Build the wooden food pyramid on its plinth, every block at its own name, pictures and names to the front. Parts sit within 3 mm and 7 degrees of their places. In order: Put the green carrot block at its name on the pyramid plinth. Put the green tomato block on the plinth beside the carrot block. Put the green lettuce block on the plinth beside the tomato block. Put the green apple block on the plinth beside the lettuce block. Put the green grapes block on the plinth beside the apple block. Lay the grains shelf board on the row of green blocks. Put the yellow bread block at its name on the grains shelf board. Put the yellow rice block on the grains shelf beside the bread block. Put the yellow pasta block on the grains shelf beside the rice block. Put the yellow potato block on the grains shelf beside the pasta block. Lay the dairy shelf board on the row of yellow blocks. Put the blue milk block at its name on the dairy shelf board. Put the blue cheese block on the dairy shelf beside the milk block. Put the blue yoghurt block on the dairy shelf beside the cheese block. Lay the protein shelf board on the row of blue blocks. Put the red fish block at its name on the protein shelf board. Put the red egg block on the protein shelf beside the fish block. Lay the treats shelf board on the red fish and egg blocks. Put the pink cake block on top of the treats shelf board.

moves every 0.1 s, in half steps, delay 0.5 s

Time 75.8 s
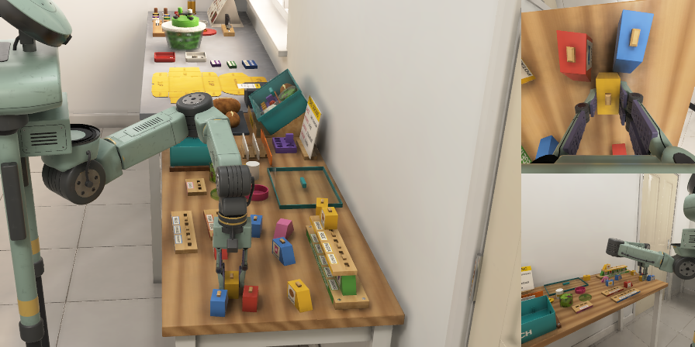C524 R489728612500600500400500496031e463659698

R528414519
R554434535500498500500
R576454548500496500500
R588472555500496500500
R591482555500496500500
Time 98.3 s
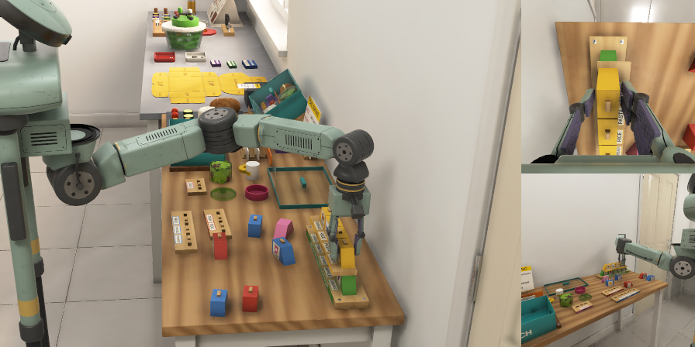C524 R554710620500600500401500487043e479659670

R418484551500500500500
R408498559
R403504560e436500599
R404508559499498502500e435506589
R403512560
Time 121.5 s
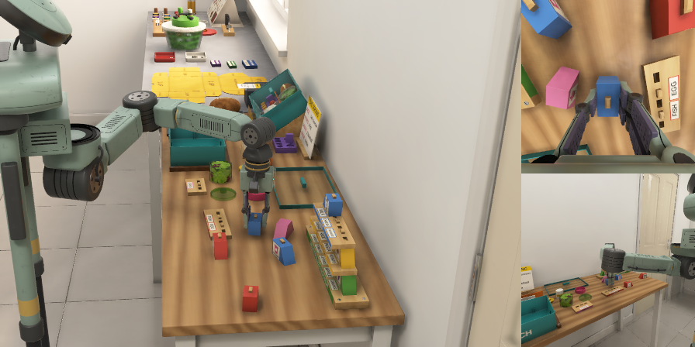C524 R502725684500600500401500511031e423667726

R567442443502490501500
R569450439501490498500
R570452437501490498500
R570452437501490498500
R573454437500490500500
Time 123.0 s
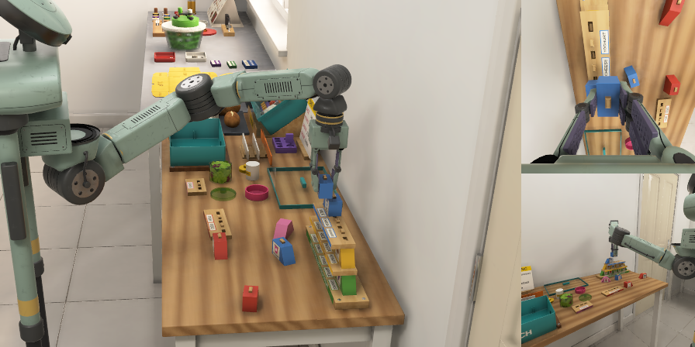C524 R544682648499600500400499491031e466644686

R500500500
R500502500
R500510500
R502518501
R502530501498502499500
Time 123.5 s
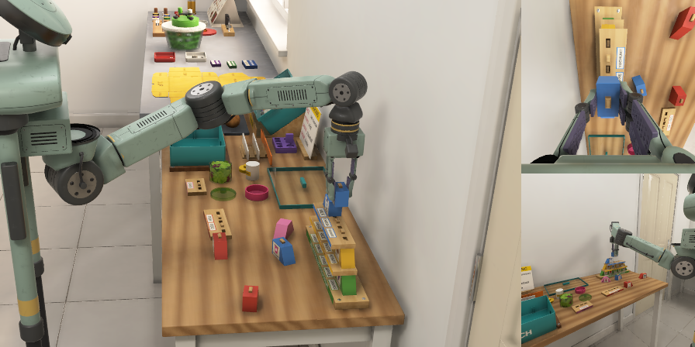C524 R551684642500600501401500487031e472646678

R500538500
R499540502
R500536500
R500528500
R500520500
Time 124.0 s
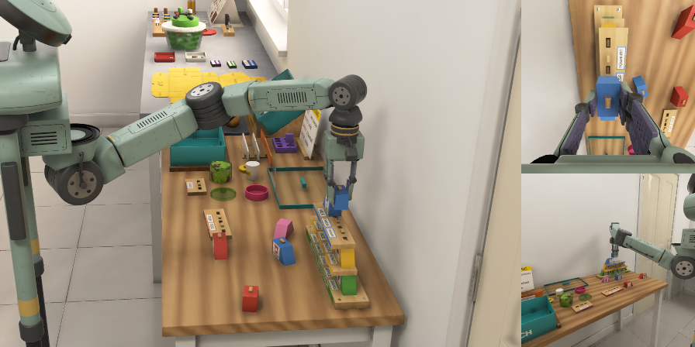C524 R551686642500600500401500487031e472647678

R500514500
R501512498
R500506500
R500504500
hold
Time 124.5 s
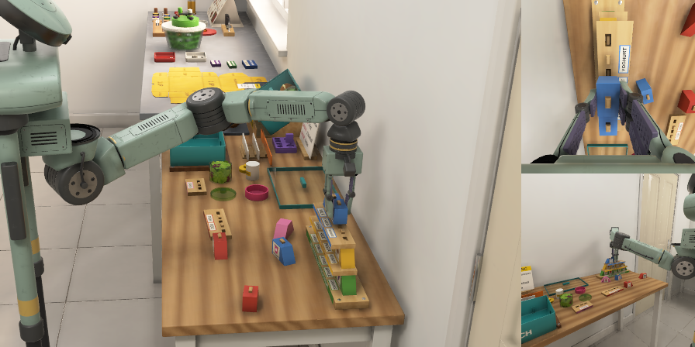C524 R551695642500600500401500488031e472651682

hold
R500504500500498500512
hold
R500502500500500500500
hold
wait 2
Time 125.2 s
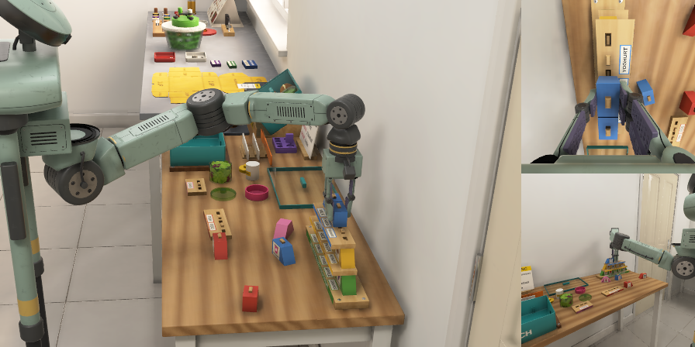C524 R551697642500600500401500488031e472652682

R500492500
R500480500
R495460501500498500500
R486442503500496500500
R461444514500488500500
R428466527500478500500
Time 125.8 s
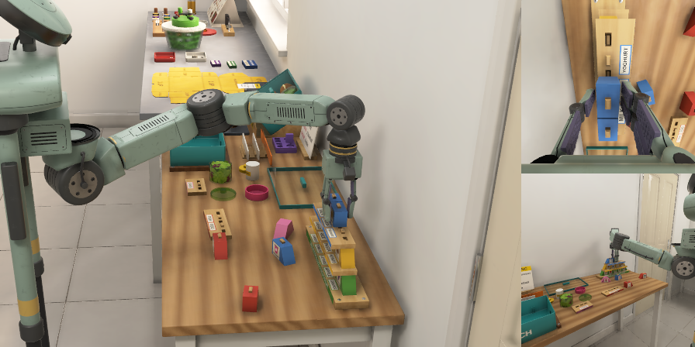C524 R551697642500600500401500488043e472652682

R405498534500472500500
R400526533499472502500
R412558529499476502500
R433584522499480502500
R450600517499486502500
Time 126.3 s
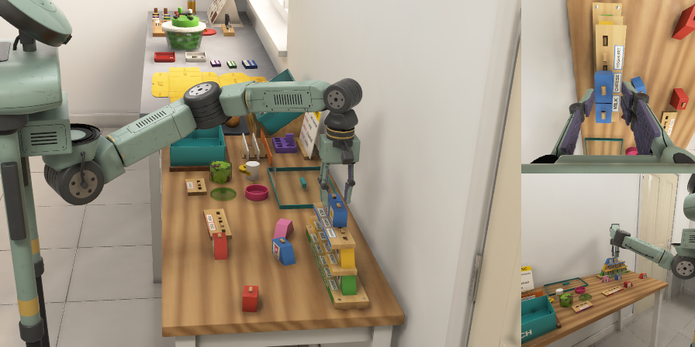C524 R548687643500600500401500484043e469647683

R466600510499490502500
R478586505499494502500
R491560504
R497532501
hold
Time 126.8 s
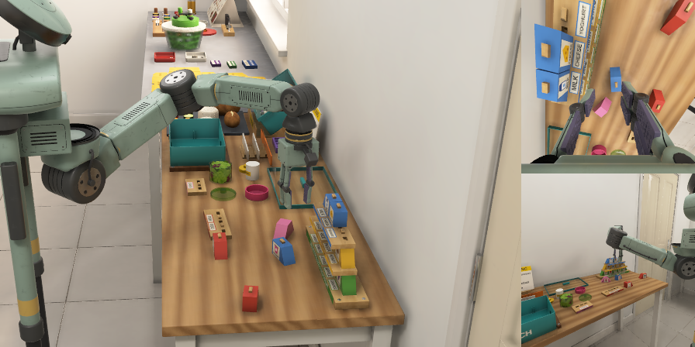C524 R525696651501600500408501462043e452647704

R500502500
hold
hold
R500510500502498501500
R500524500
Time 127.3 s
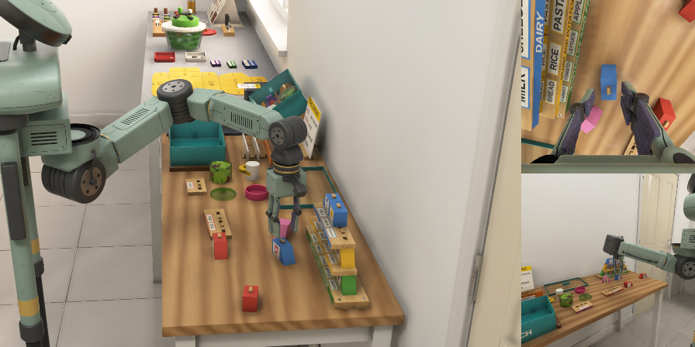C524 R520715652500600500410500457043e449655709

R500538500
R500546500
R498544499
R499534497
R500524500
R500514500
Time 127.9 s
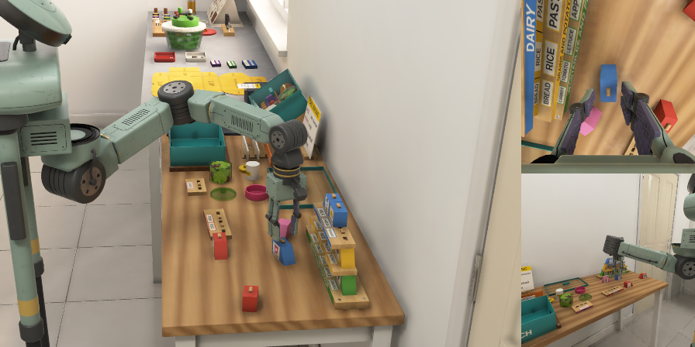C524 R520717652500600500410500457043e450655709

R500506500
hold
hold
R500500500500500500460
R500500500500500500460
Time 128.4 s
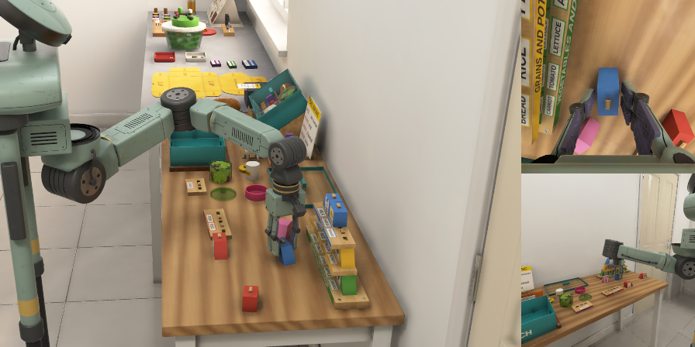C524 R520727652500600500410500457043e451660710

R500500500500500500460
R500500500500500500464
hold
hold
hold
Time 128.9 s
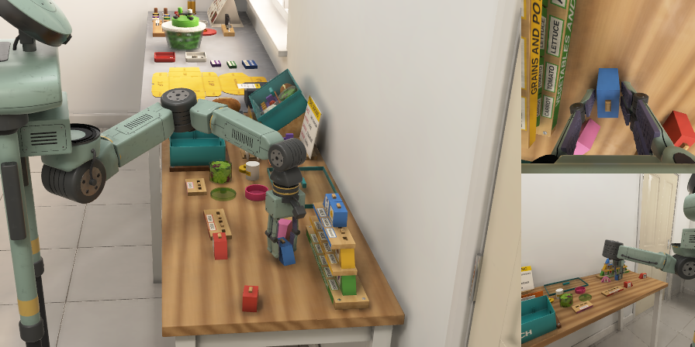C524 R520728652500600500410500457039e451660710

hold
hold
hold
R502486501
R502470501
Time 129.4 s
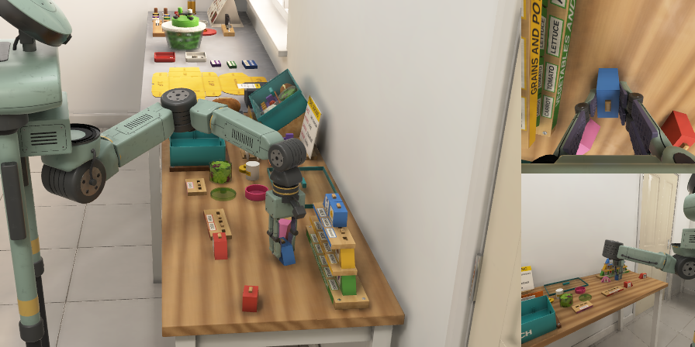C524 R520728652500600500410500457031e451660710

R500442500
R501418498
R508398495500502500500
R517394487499506502500
R532402475499510502500
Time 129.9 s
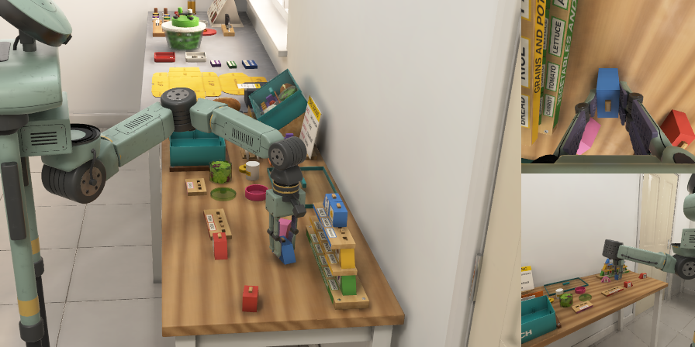C524 R520726652500600500410500457031e451660710

R545408464500512500500
R554412458501514498500
R561418453501516498500
R570442449501520498500
R580464441500522500500
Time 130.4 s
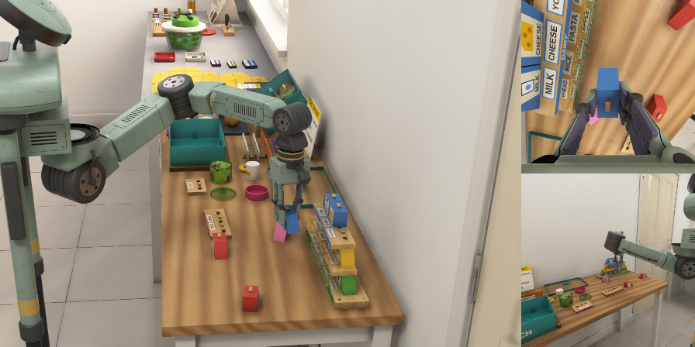C524 R523703650500600500409500459031e451650707

R581488439501522498500
R575500442501520498500
R553508462502514497500
R532512477501510498500
R514512492
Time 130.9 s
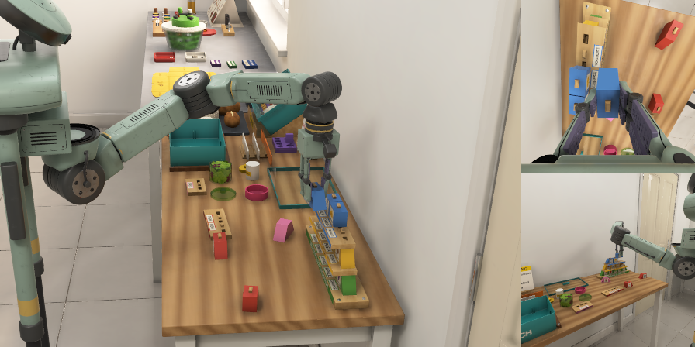C524 R538683639499600499404499474031e463643689

hold
hold
hold
R500508500
R501518498
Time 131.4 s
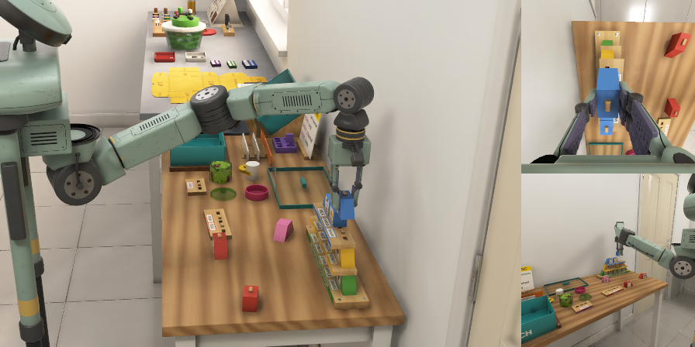C524 R553683628499600500401499487031e476645668

R500530500
R500538500
R502540501
R502536501
R500526500
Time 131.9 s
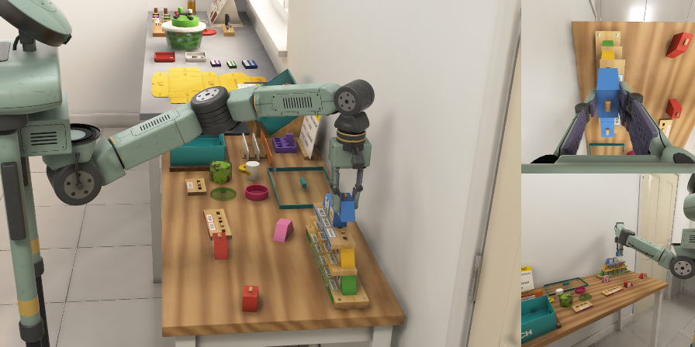C524 R553685628500600500401500487031e476646668

R498518499
R500514500
R500514500
hold
hold
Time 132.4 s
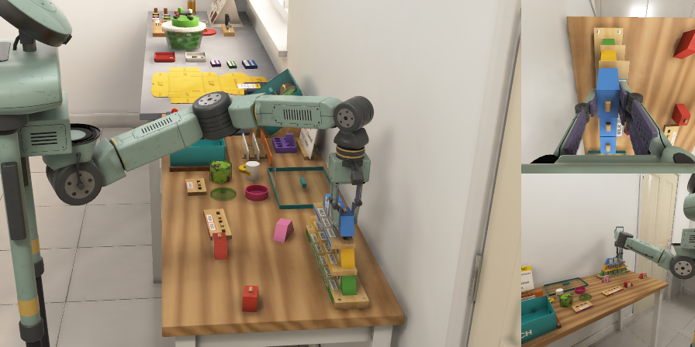C524 R553694628499600500401500487031e476650671

R499502502500500500512
hold
hold
hold
R501498498
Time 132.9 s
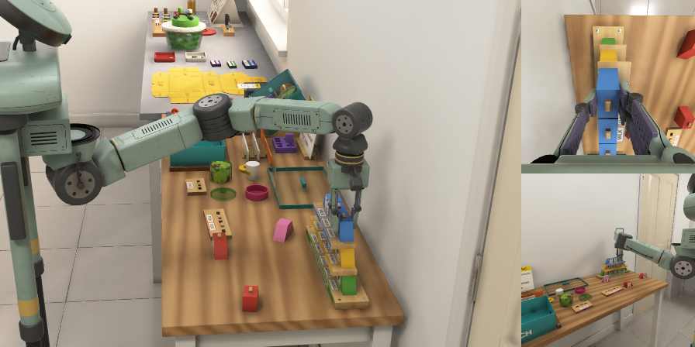C524 R553697628500600500401500487031e476652672

R501488498
R499472502
R492452505
R483442513500500500525
R460450535
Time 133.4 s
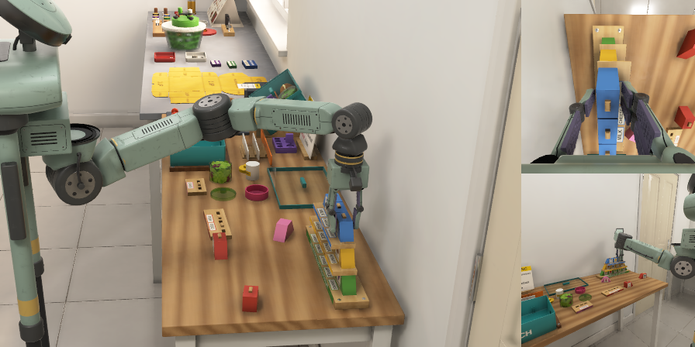C524 R553697628500600500401500487043e476652673

R435472557500498500500
R421492569
R416502573500498500500
R413510574499498502500
R414516572499498502500
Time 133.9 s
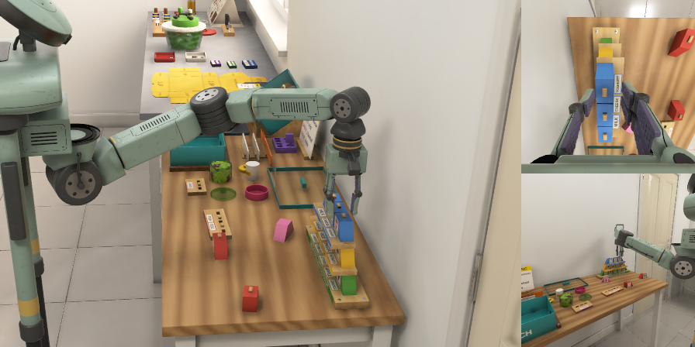C524 R551687630500600500401500487046e475648672

R417526571499498502500
R417532571499498502500
R418536570
R418538570501498503500
R422536567
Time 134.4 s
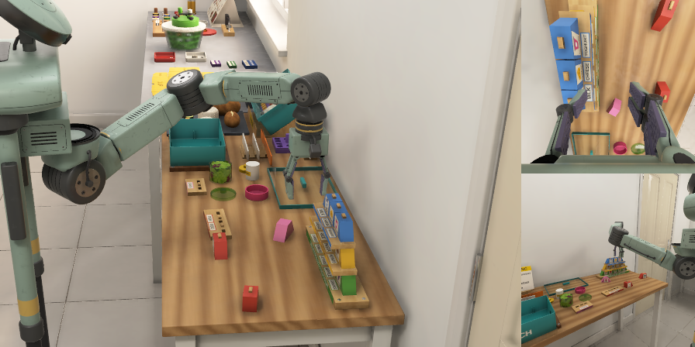C524 R530686647501600500401501485068e459644696

R418536570499498502500
R418536570499498502500
R421536569
R421538569501498503500
R422538567501496503500
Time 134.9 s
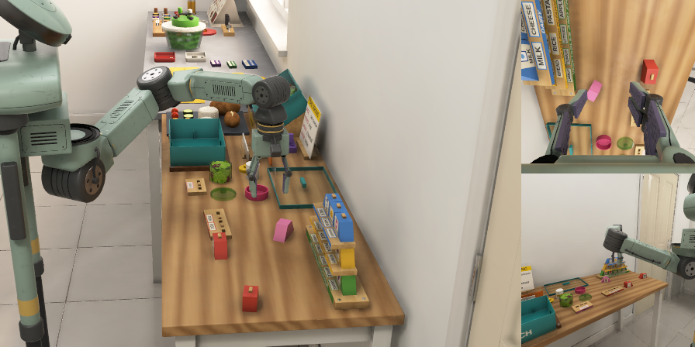C524 R508694666501600500401501484068e437648715

R430544558
R443550548
R466546529
R486534512
R496518502
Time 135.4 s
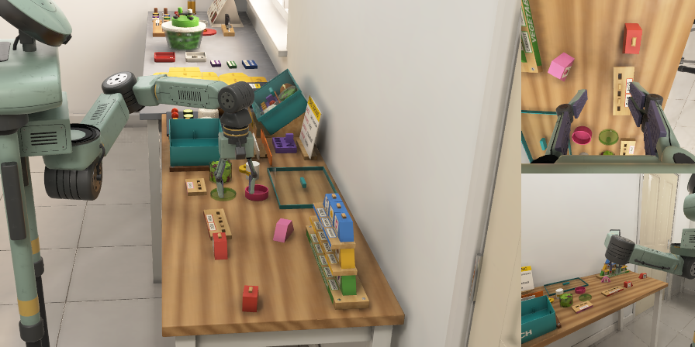C524 R487704684501600500402501482068e411655726

hold
hold
R500500500
R500502500
R500514500
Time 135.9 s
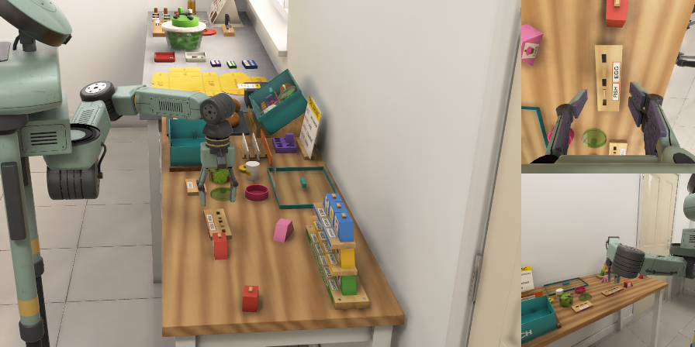C524 R477715692500600500402500481068e395663729

R500530500
R500546500
R500556500
R498556499
R500544500
R500530500
R500518500
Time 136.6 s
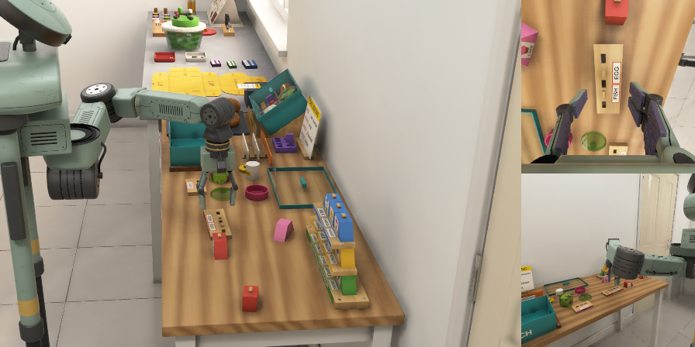C524 R476718692500600500402500481068e395665729

R500508500
hold
hold
R500500500500498500460
R500500500500498500460
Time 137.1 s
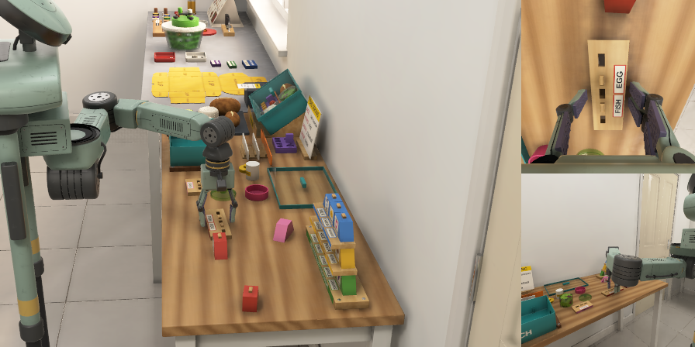C524 R476730692500600500402500481068e395670730

R500500500500500500460
R500500500500500500460
R500500500500500500490
R500500500500500500490
R500500500500500500490
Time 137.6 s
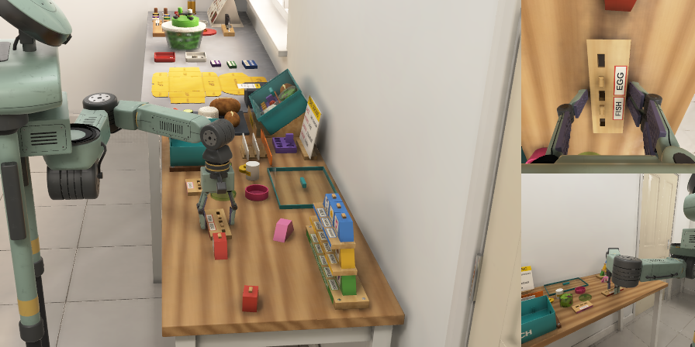C524 R476731692500600500402500480063e395671730

hold
hold
hold
R500488500
R500472500
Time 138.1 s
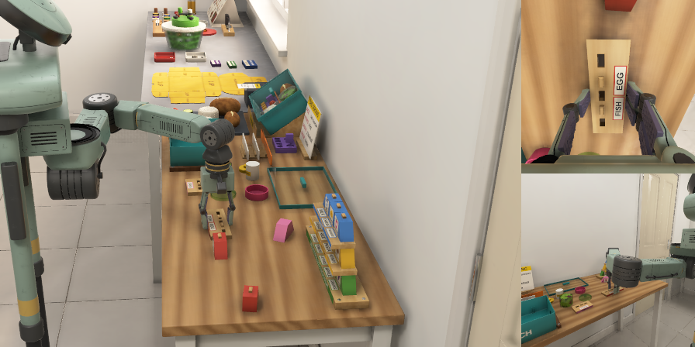C524 R476731692500600500402500480055e395671730

R500446500
R501424498
R510412492
R524408479500502500500
R544424461
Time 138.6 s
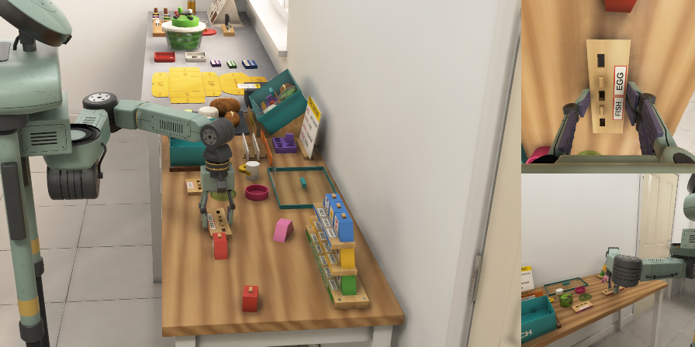C524 R476730692500600500402500480055e395671730

R563442447500502500500
R573458437500502500500
R576466432
R579468431499502497500
R578468433499504497500
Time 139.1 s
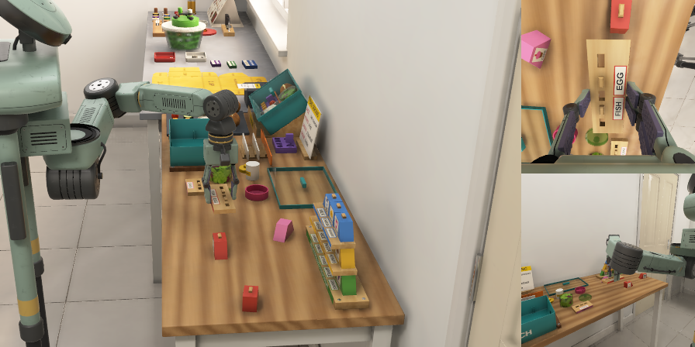C524 R480709689500600500402500481055e398661729

R577468434
R575468433500502500500
R578468433500502500500
R578466433
R577468434499502497500
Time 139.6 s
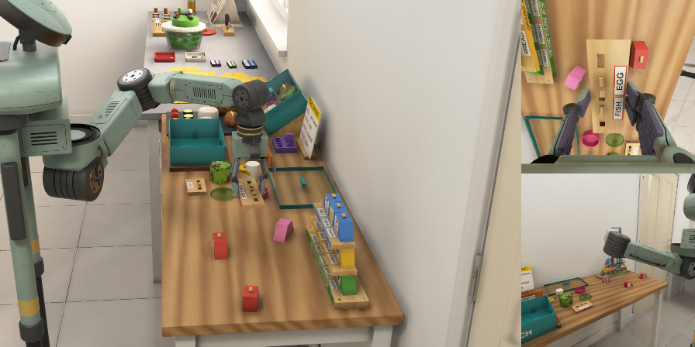C524 R500698672500600500402500483055e422651722

R575470433499504497500
R572474438
R565476443501502498500
R547484461
R531492476
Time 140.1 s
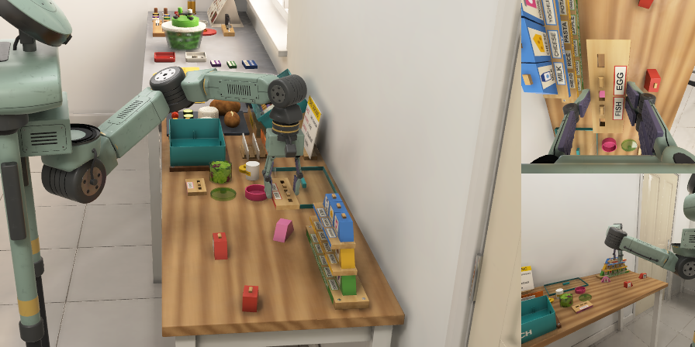C524 R520690655499600500401499485055e446646708

R514498492
R504498498
hold
hold
R512500503500502500500
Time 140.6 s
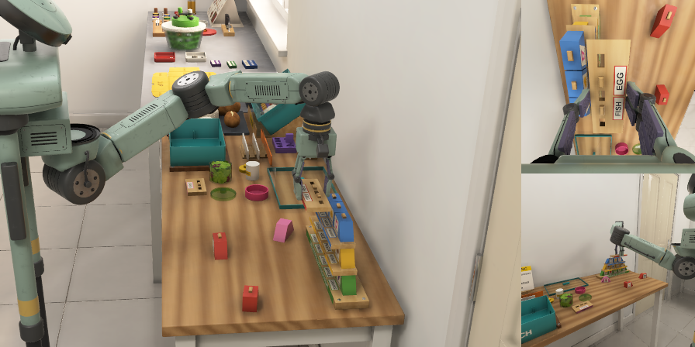C524 R536684641499600500401499487055e463643691

R527500505
R541504506
R548508506
R542510504
R531510502
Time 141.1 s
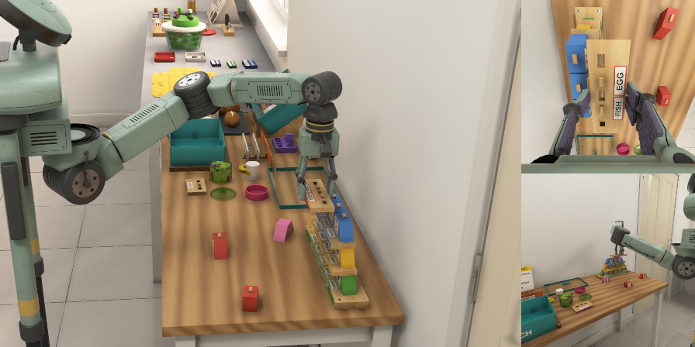C524 R537683640500600500401500487055e464643689

R517514503
R506516501
R500516500
R500516500
R500514500
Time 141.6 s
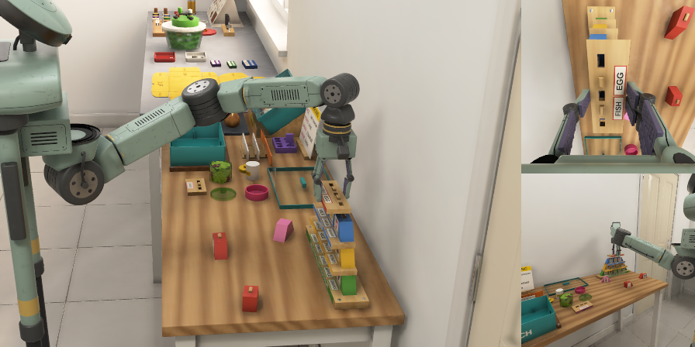C524 R547685642499600500401499487055e469645682

R500512500
hold
hold
hold
R500502500500500500512
